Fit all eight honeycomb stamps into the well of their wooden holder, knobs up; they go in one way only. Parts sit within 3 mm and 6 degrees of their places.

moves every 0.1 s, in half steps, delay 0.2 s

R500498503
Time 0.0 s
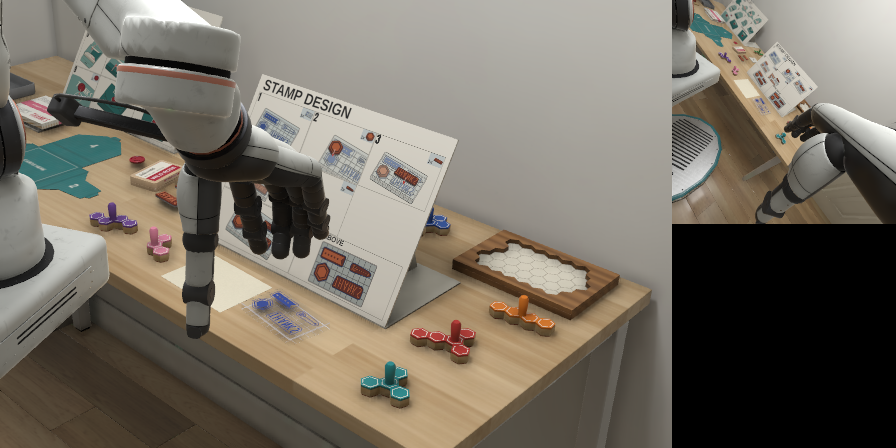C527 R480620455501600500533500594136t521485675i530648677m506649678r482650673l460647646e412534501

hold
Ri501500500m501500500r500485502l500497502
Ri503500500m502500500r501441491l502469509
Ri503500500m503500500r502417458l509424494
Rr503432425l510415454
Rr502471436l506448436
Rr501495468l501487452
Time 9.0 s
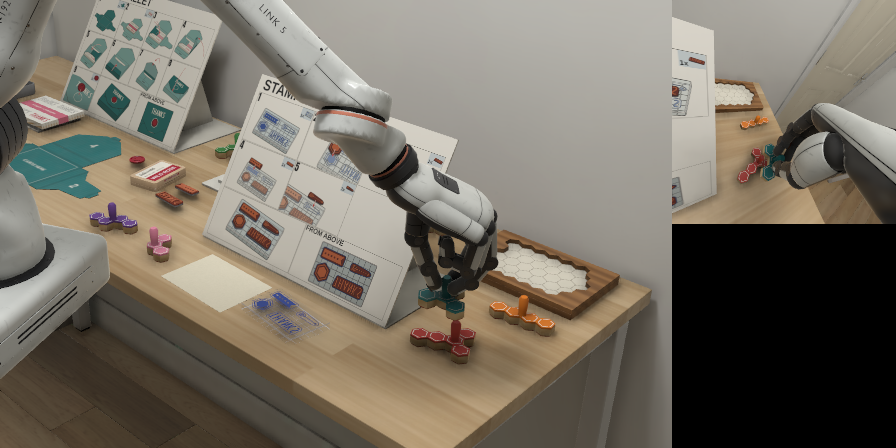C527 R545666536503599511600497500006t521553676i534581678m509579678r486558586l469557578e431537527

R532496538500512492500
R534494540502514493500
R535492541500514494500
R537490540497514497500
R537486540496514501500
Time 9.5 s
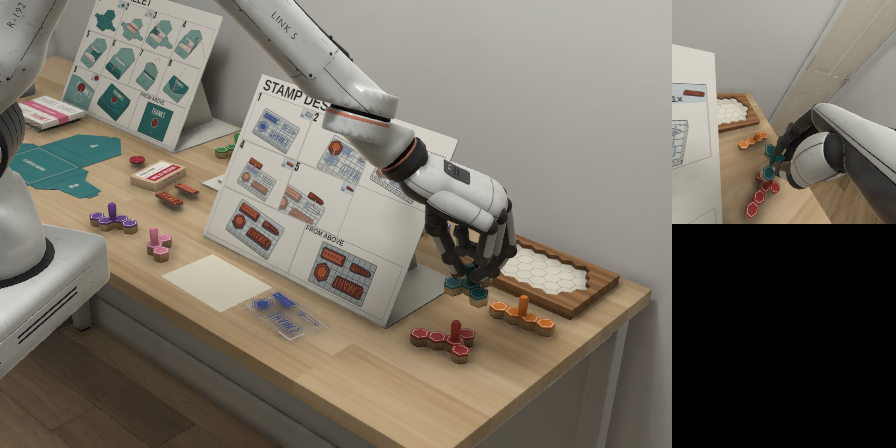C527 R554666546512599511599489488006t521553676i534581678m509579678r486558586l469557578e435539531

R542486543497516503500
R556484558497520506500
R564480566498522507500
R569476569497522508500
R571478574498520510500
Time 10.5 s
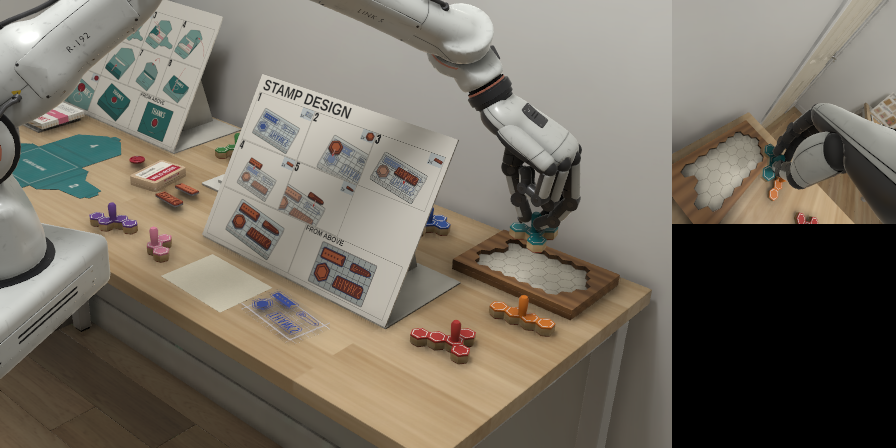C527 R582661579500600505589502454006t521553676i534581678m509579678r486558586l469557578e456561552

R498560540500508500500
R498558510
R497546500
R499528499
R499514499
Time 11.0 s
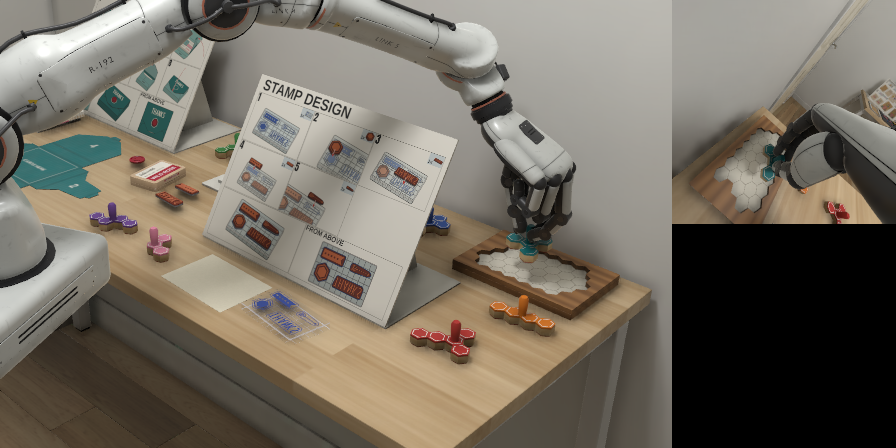C527 R583675592498600504584504446006t521553676i534581678m509579678r486558586l469557578e464578562

R497506497
R496504498
Rt501502500
hold
hold
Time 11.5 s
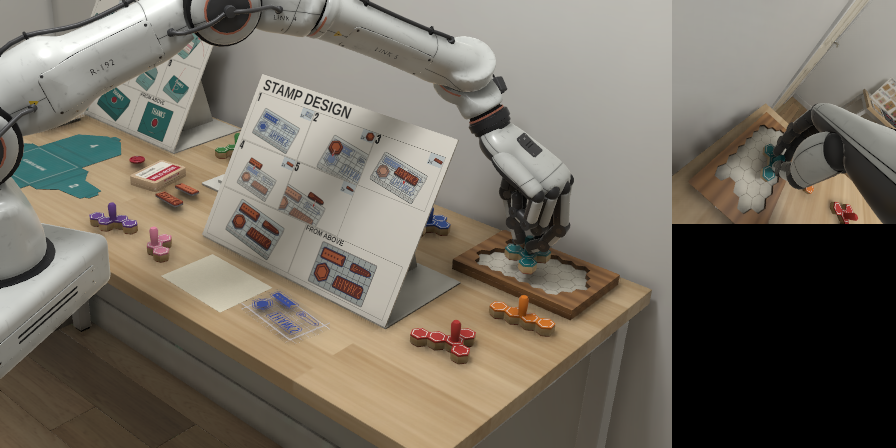C527 R583679592499600505584503446006t521553676i534581678m509579678r486558586l469557578e464580562

hold
hold
hold
R497496497
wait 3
R497498500497504503500
R497502503496506504500
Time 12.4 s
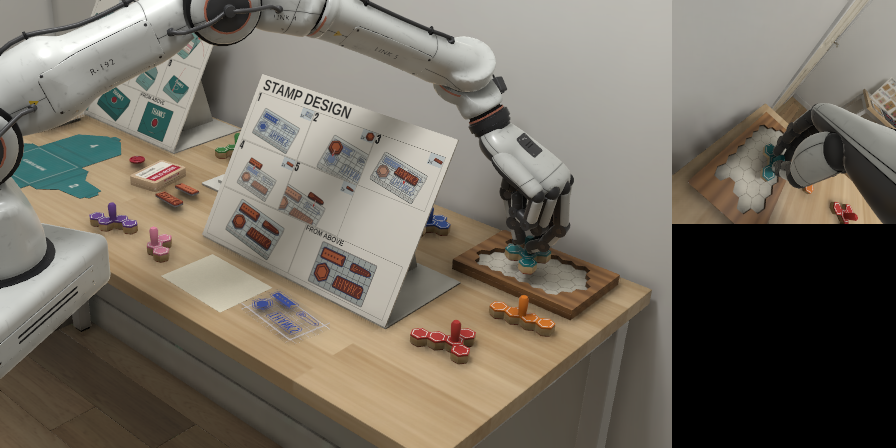C527 R583679592499600505584503446006t522553677i534581678m509579678r486558586l469557578e464580562

R497508503
R497512500
R497514497
R499514499
R497510497
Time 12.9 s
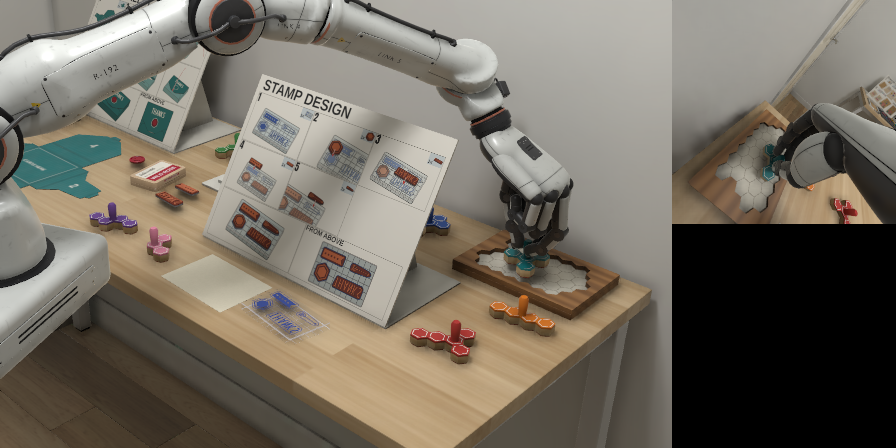C527 R583681592497600503583504444006t522553677i534581678m509579678r486558586l469557578e465584563

R496506498
R496504498
R497502497
R497500497
hold
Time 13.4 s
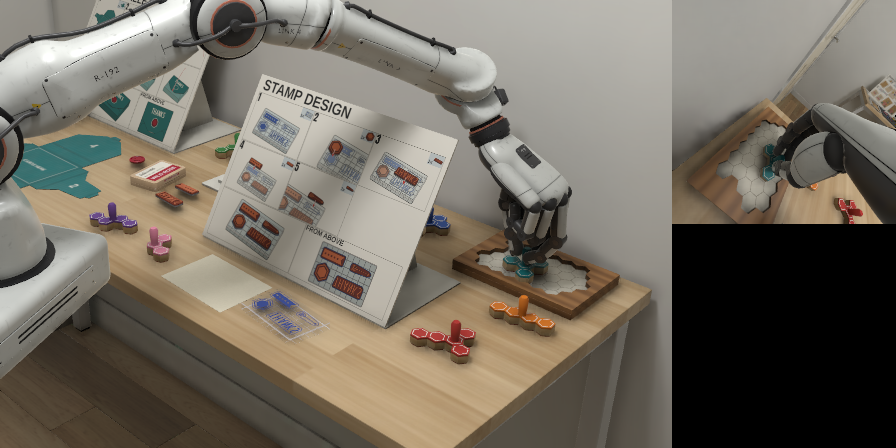C527 R583684592497600503583504444006t522553677i534581678m509579678r486558586l469557578e466585564

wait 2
Rt500501500i500499500
Rt500499500i500501500m500501500
Rt500498500i500502500m500502500
Rt500498500i500502500m500503500
Rt500497500i500503500m500503500
Ri500502500m500503500r500500501l500500501
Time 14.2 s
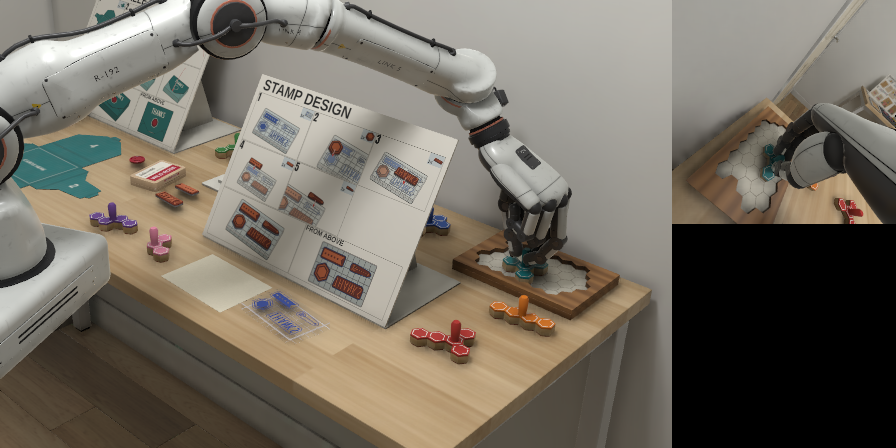C527 R583684592497600503583504444008t522552677i534582678m509580678r486558586l469557578e466585564

Ri500501500r500500503l500500502
Ri500499500r500501504
Rr500500503l500500502
Rr500500503l500500502
Rr500500503l500500502
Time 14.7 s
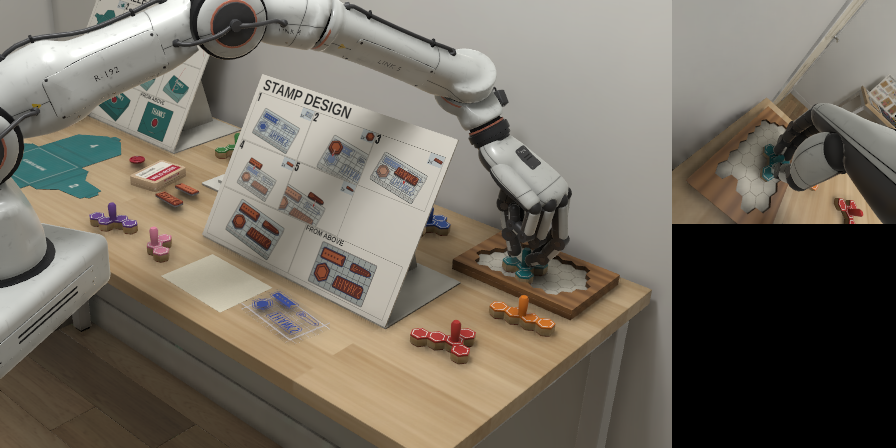C527 R583684592497600503583504444014t522549677i534585678m509584678r486558588l469557580e466585564

Rr500500503l501500502
R497494500r500499502
R497482500l501499501
R499464499500502500500
R503446492l500499501
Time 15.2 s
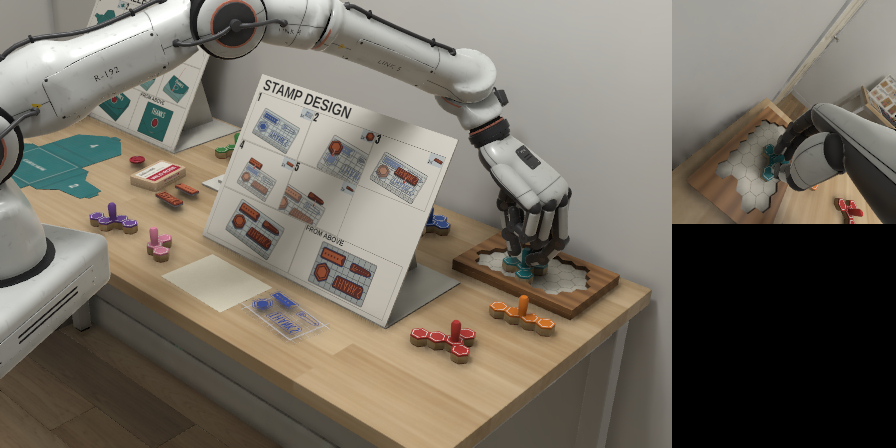C527 R583684592497600503583504444013t522549677i534584678m509584678r486558593l469557583e466585564

R505436479503506503500t500497500i500503500m500503500
R503440451508514503500
R495450423511520503500i500503500
R474462410513522502500
R453472410513522499500
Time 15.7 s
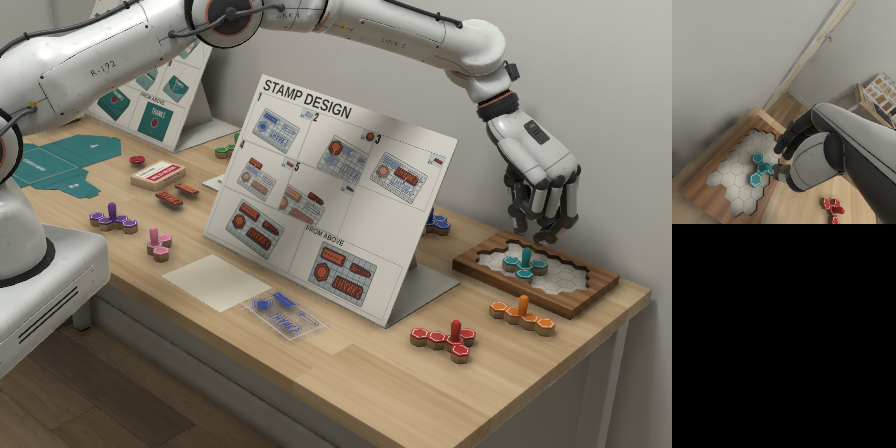C527 R584671587497600505580506440018t522547677i534586678m509586678r486557594l469556584e465579560

R437484417511524498500
R431492422510526496500
R427500423509526495500
R425504425509524495500
R424508426509524495500
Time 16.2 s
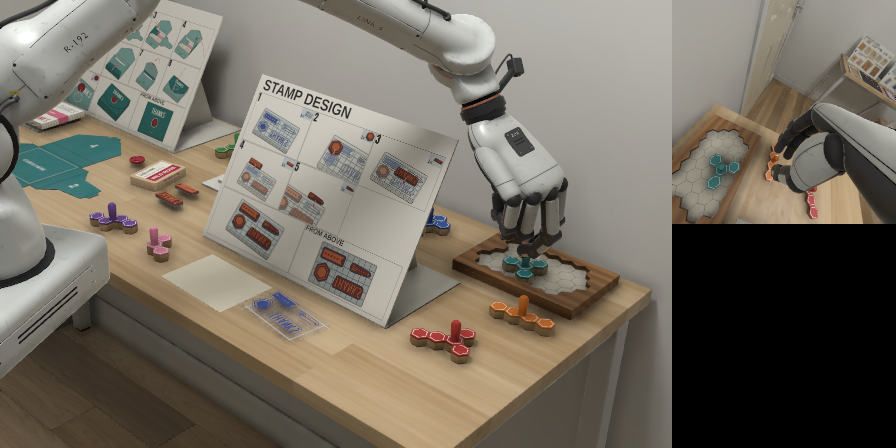C527 R572665565501598518565513425019t522546677i534587678m509587678r486557594l469556584e455558548

R425512430507524496500
R433514439506520497500
R445518450506518497500
R466524469503512497500
R481528485500506500500
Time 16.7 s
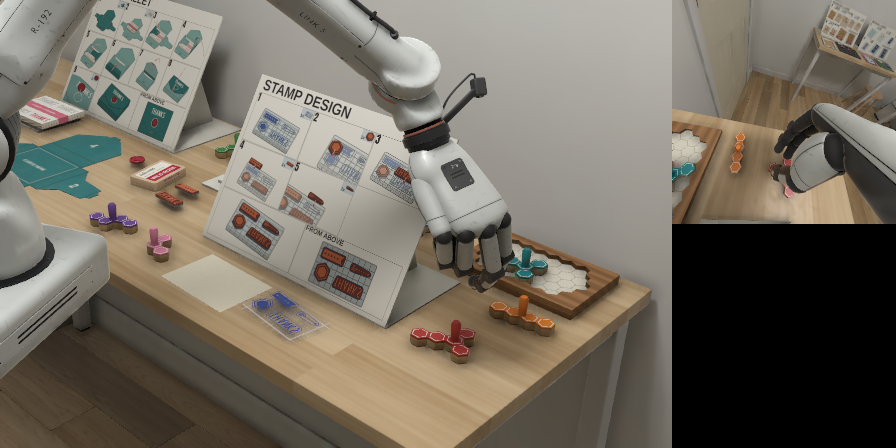C527 R554668546512596525548516414019t522546677i534587678m509587678r486557594l469556584e442544539

R493522495
R497514500
R499506501
R497502500
hold
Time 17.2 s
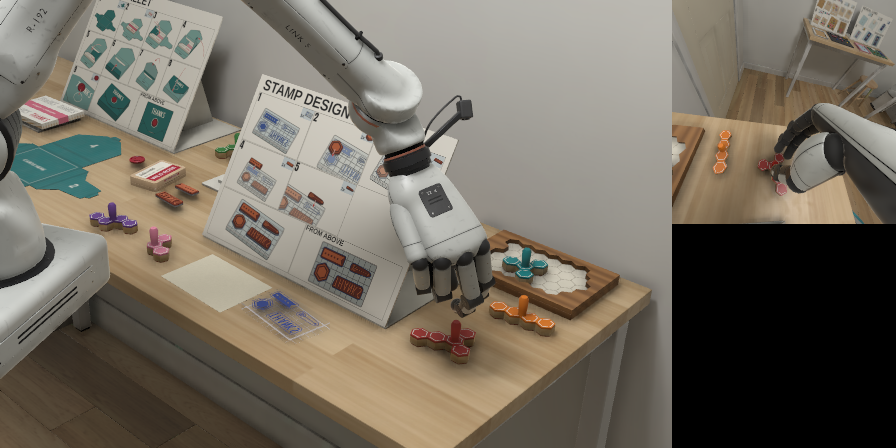C527 R549674541515595526543517411020t522546677i534587678m509587678r486557594l469556584e442544538

hold
hold
hold
R499498501
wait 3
R499520501
R499542501
R499550501
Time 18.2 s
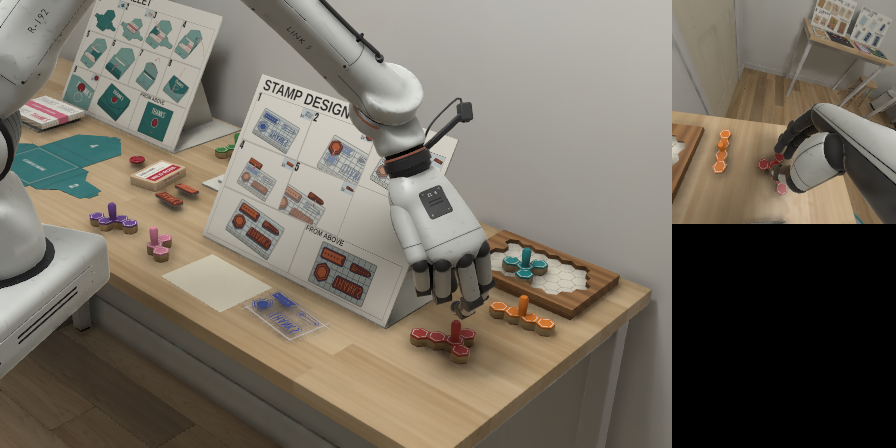C527 R549675542514596526543517411020t522546677i534587678m509587678r486557594l469556584e442544538

R499544501t500504500i500498500m500498500
R497534500t500506500i500496500m500495500
R497522500t500506500i500496500
R497510500t500505500i500496500m500495500
R497500500t500505500i500496500m500495500
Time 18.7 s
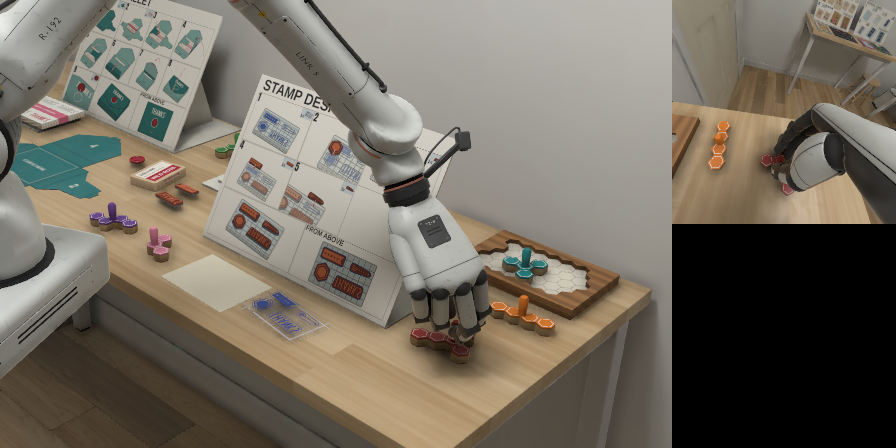C527 R549686542514596526543517411014t522549677i534585678m509585678r486557594l469556584e448549539

R499486499t500502500i500495500m500495500
R499474499t500502499i500499500m500499499
R500458500t500505498i499499499m500500499r500500497l501500498
R499450501r500500496l501500497
R497452500t500504499r500500496l501501496
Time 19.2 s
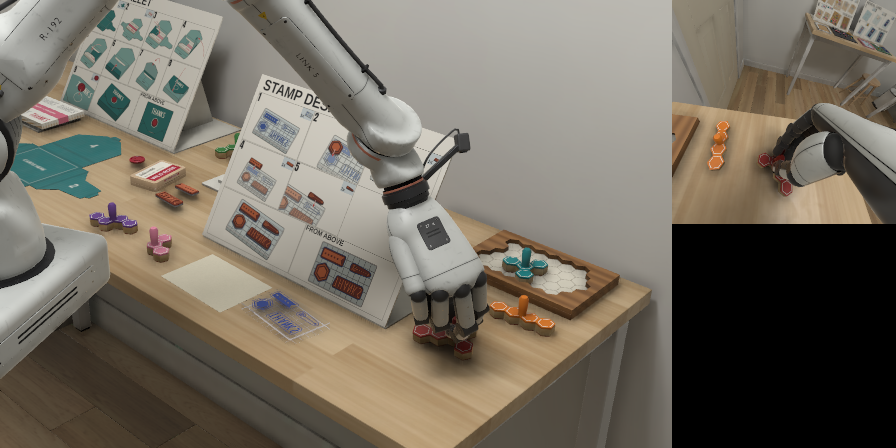C527 R549685542515596526543517411005t522553677i534580678m509579678r486557594l469556584e448549539

R497464500r500501496l500501497
R499480499l500501498
Rr499501497l500500498
hold
R499498501
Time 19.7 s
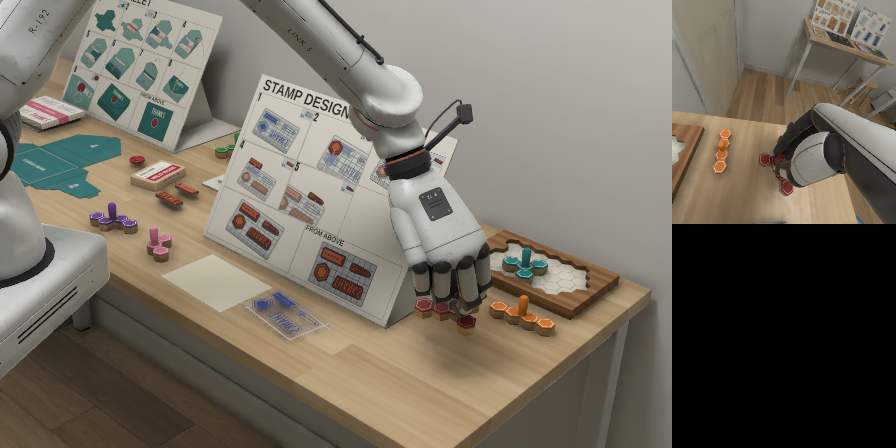C527 R549675542515596525543517411005t521555677i534582678m509580678r486558588l470557579e443545538

R500494503
R504484510500496500500
R512472519499492501500
R524460532496488501500
R534454545494484503500
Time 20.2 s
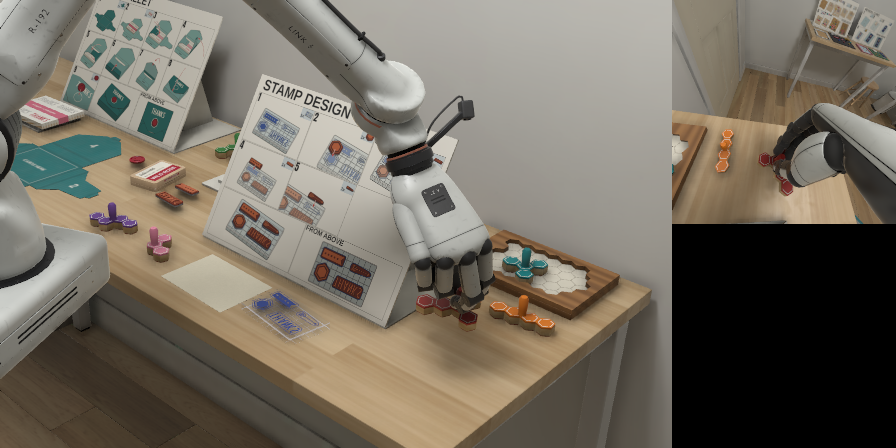C527 R550674543514596526545517412005t521555677i534582678m509580678r486558586l469557578e443544539

R546456561493480504500
R555460572493476504500
R562466579494476503500
R560470580494476503500
R557474586493476501500
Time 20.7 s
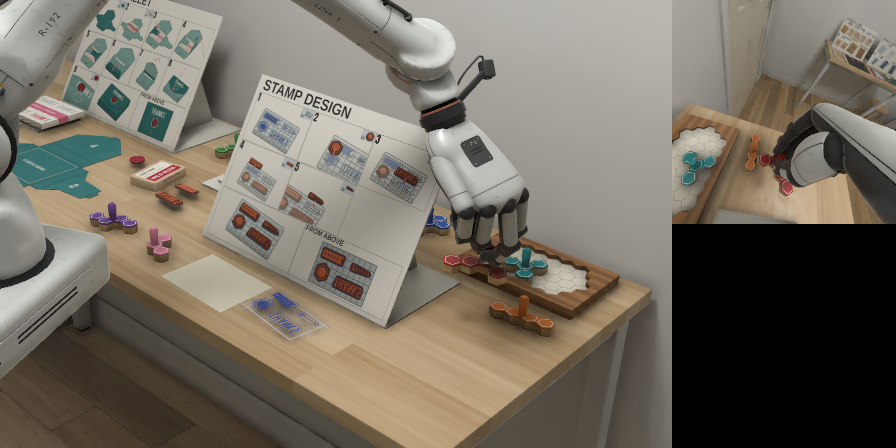C527 R562663558506597521559514420005t521555677i534582678m509580678r486558586l469557578e445548543

R550476590493478498500
R541484595493478498500
R533492598493480498500
R526506599494480497500
R519520597496482496500
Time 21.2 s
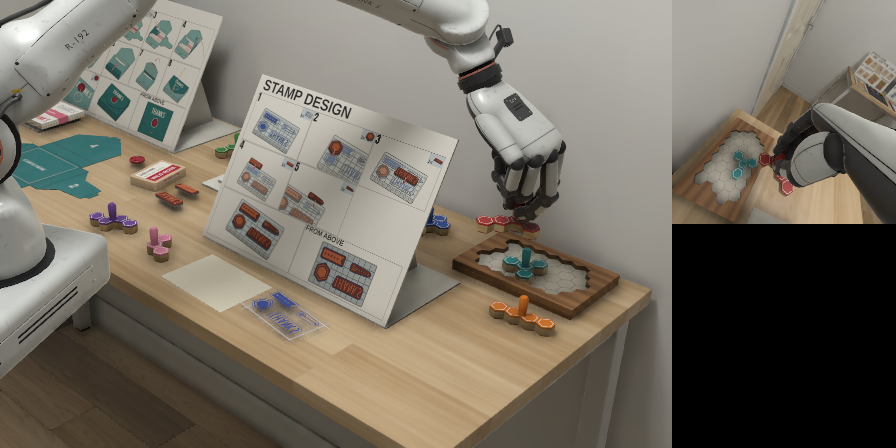C527 R576657582500599514574510434005t521555677i534582678m509580678r486558586l469557578e455560554

R512534595495484494500
R509542590495484494500
R505554558499490496500
R502562526502496496500
R501556504
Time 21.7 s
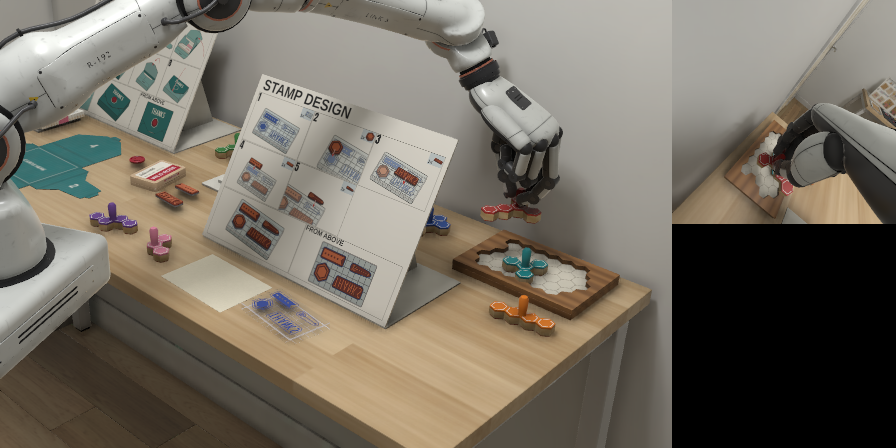C527 R580666608500600508584504446005t521555677i534582678m509580678r486558586l469557578e461577567

R499540499
R497524497501500499500t501502499i500497499
R497514497
R497504497
hold
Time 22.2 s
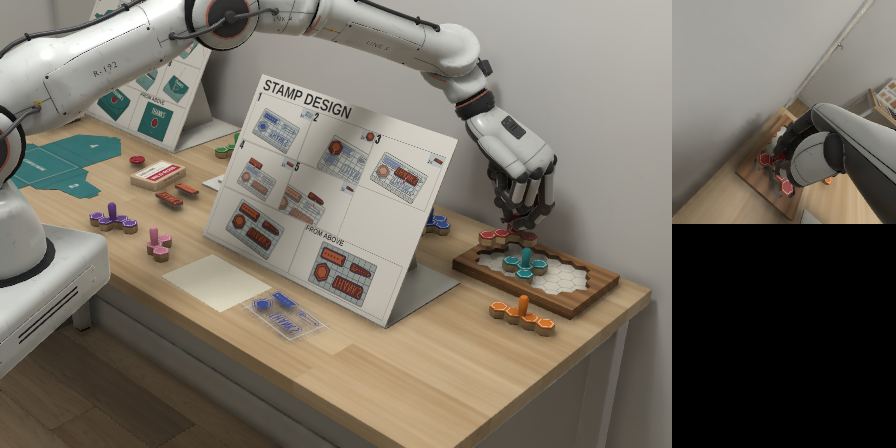C527 R581678610501600508585504447005t522554676i534582678m509580678r486558586l469557578e463584569

R499498499
hold
hold
hold
hold
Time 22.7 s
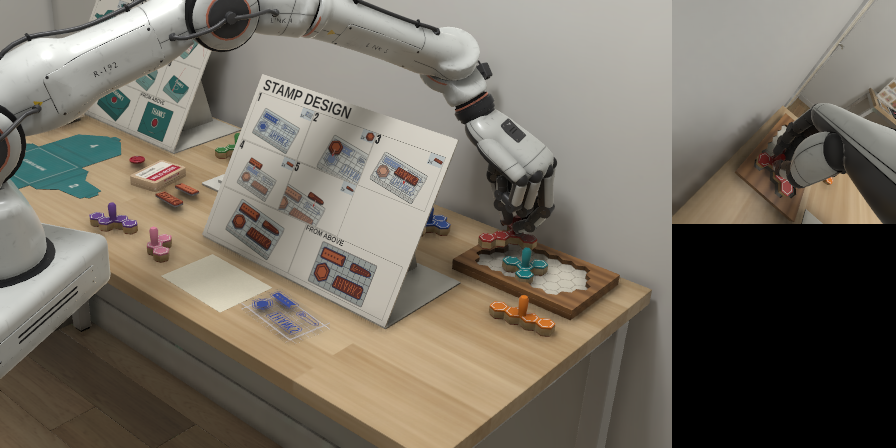C527 R581679609501600509585503447005t522554676i534581678m509580678r486558586l469557578e463584569

hold
hold
R497496497
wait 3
R497498500496502501500
R496502501493504501500
R496510501494502500500
R496518498
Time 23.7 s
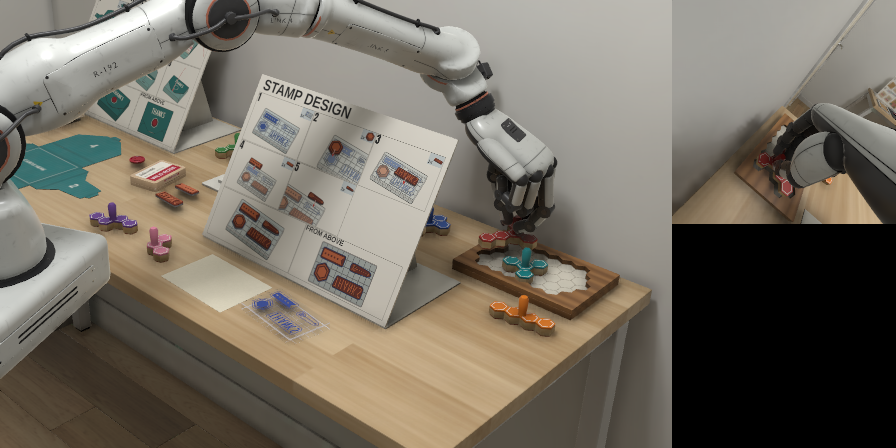C527 R581679609501600507584503446005t522554676i534581678m509580678r486558586l469557578e463585569

R499518499
R497516500
R496510498
R496506498
R499502499
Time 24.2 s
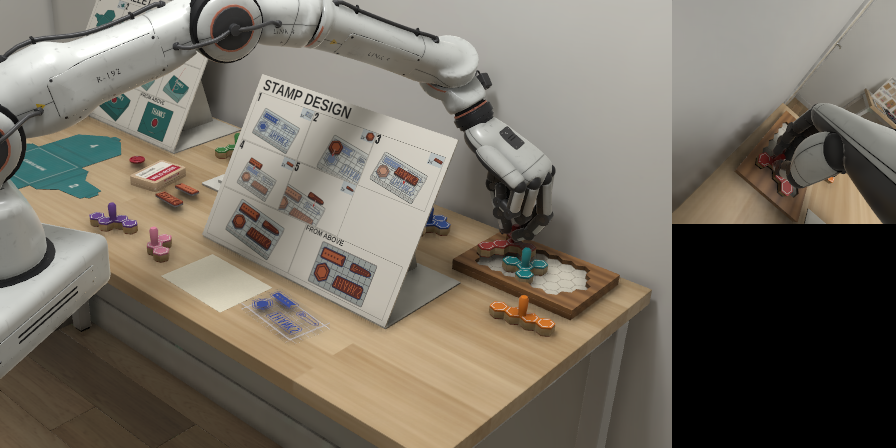C527 R581683609501600505584502445005t522554676i534581678m509580678r486558586l469557578e464589571

R499502499
hold
hold
hold
R497498500
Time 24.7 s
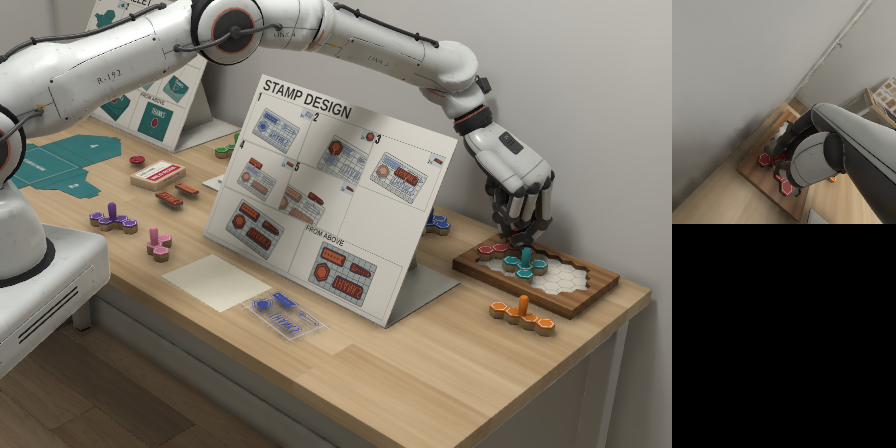C527 R581685609501600505584502445005t522554676i534581678m509580678r486558586l469557578e464589571

R496498501i499498500
Rt500501500i500499500
Rt500499500i500501500m500501500
Rt500498500i500502500m500502500
Rt500498500i500502500m500503500
Rt500498500i500502500
Rt500498500
Rt500498500m500501500r500500503l500500502
Rt500498500r500498504
Rt500498500r500498504l500500502
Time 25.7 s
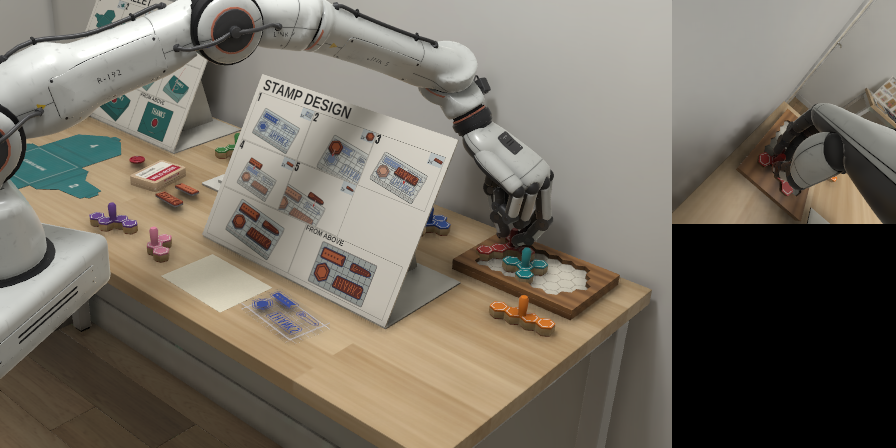C527 R581685609501600505584502445011t521552676i534584678m509583678r486558586l469557578e464589571

Rr500500503l501500502
Rr500500503l501500502
Rl500500502
R499494499r500500502l500500502
R499480499r500501501
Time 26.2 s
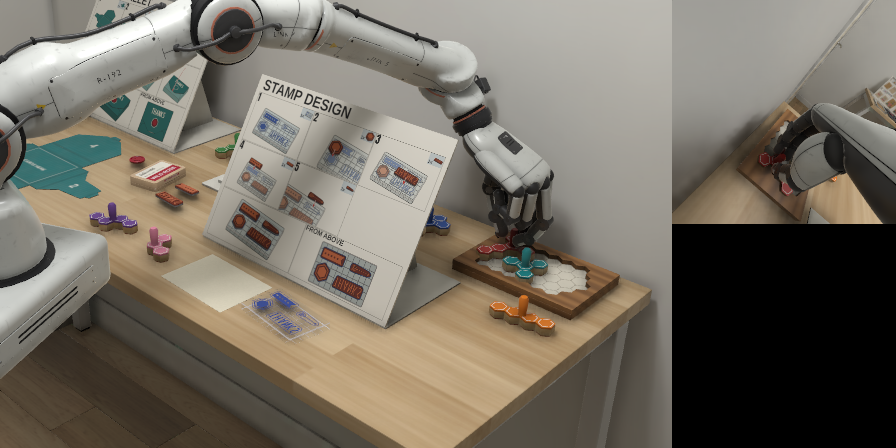C527 R581685609501600505584502445014t521549676i534584678m509584678r486556592l469557582e464589571

R496464501l501499501
R484448509500498500500l501499501
R469446520501496501500t500497500i499503500m500503500
R447456540501490501500
R426476555500486503500i500502500m500503500
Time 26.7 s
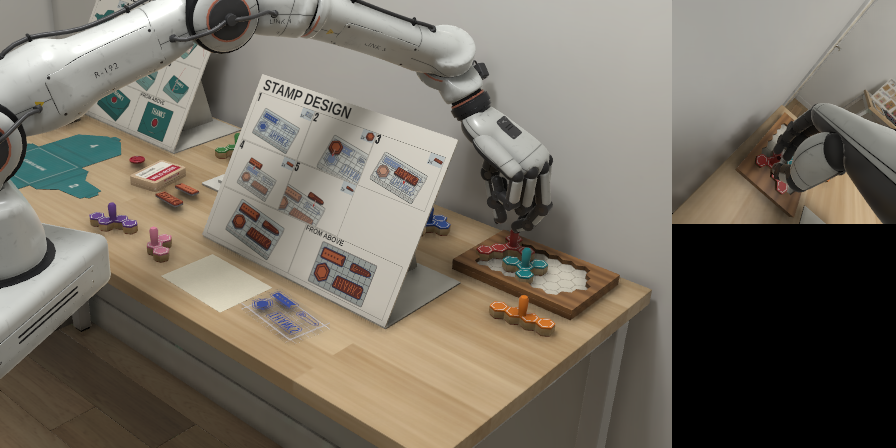C527 R580679610501600505584502446014t521549676i534584678m509584678r486557594l469556584e462585571

R415488564498486504500
R415490567500486506500
R416490569501484504500
R418492567501484504500
R418492567500486506500
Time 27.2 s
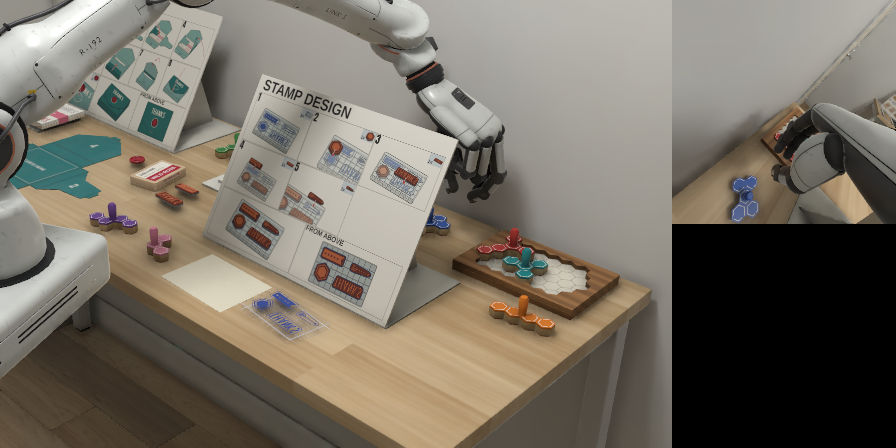C527 R559672627498600506590504457020t521546676i534587678m509587678r486557594l470556584e452571574

R419492569500486506500
R419492572501486504500
R419494569501486504500
R419494569500486506500
R419494569500486506500
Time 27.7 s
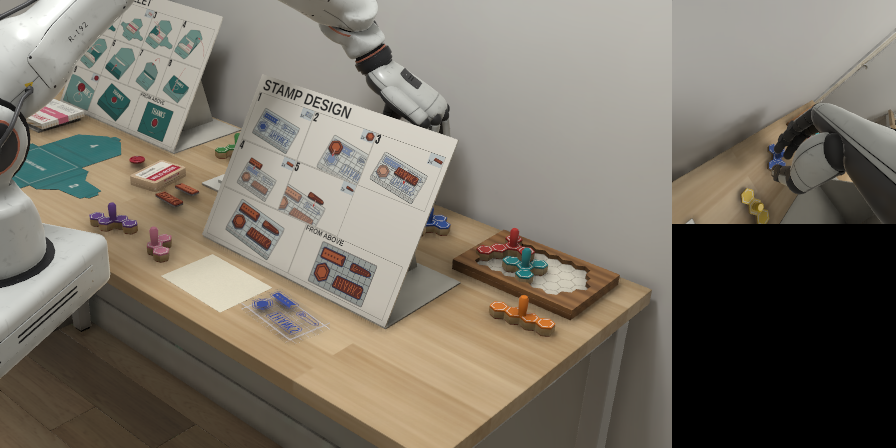C527 R537671646495600505595507470020t521546676i534587678m509587678r486557594l470556584e442564580

R419496569500486506500
R419496569501486504500
R421496567500486503500
R419496569500484503500
R419496569501486504500
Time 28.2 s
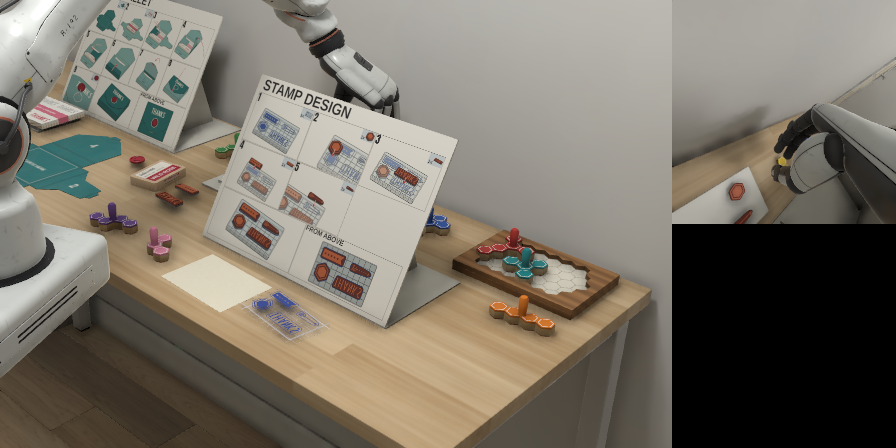C527 R515670665491600503598510482020t521546676i534587678m509587678r486557594l470556584e433563586

R421496567500486506500
R421496567500486506500
R419496569501486504500
R421496567500486503500
R421498567500486503500
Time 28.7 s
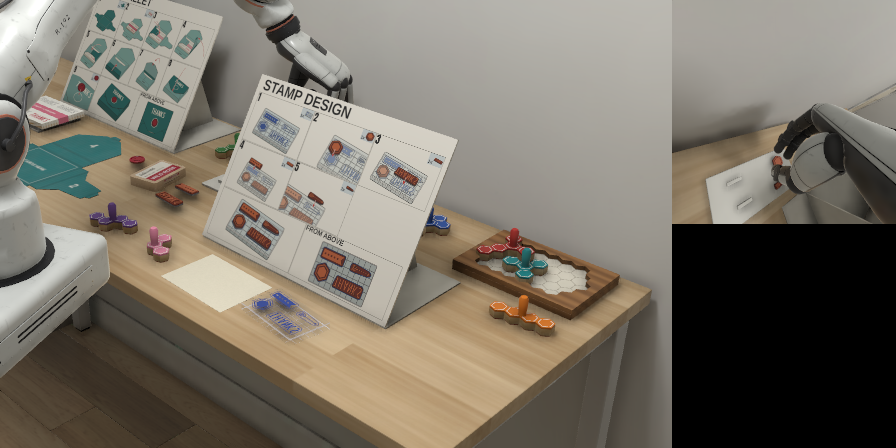C527 R493669684487599501599513496020t521546676i534587678m509587678r486557594l470556584e425565593

R421500567501486504500
R419498569501484504500
R419498569500484503500
R422500566500486503500
R433504557501488504500
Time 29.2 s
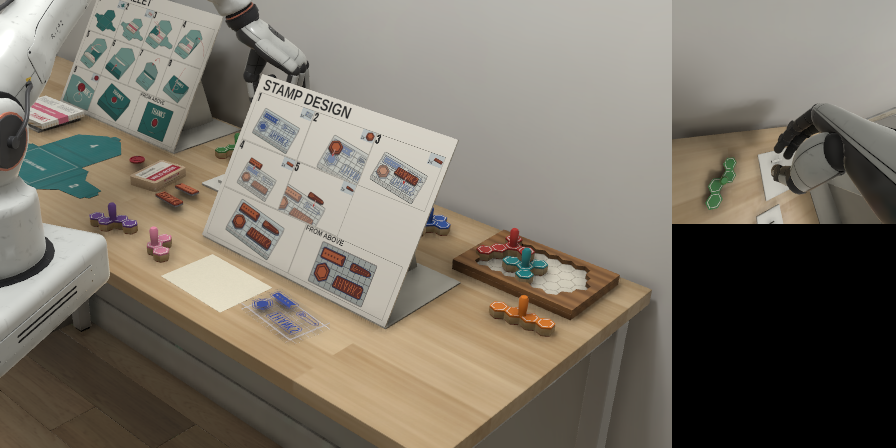C527 R473669701485599499599515508020t521546676i534587678m509587678r486557594l470556584e417571602

R444508549501490504500
R463516531501494501500
R478524517501496501500
R493520507
R500512500
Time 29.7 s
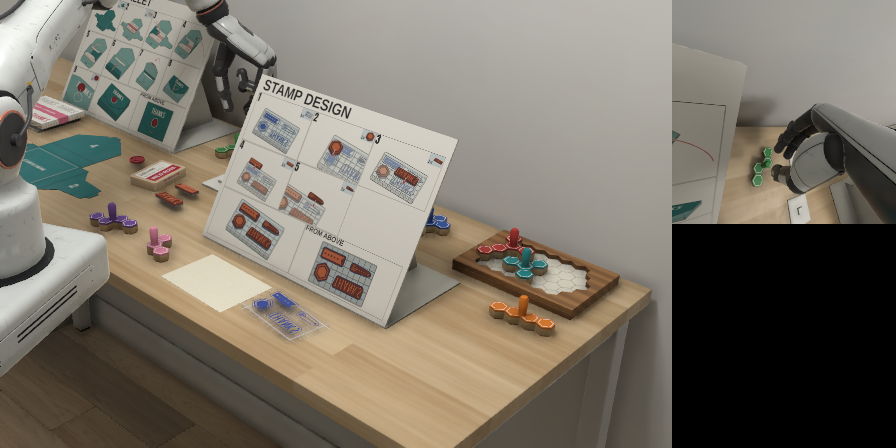C527 R456672717484599496597517518020t521546676i534587678m509587678r486557594l470556584e411583609

R500506497
hold
R500500497
hold
hold
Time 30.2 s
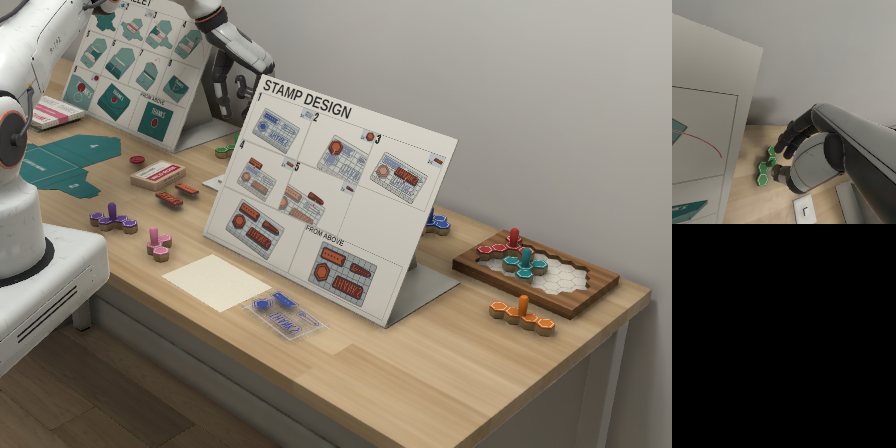C527 R455675717483598496597517518020t521546676i534587678m509587678r486557594l470556584e410585610

hold
hold
hold
R503498497
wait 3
R497518494
R495536491
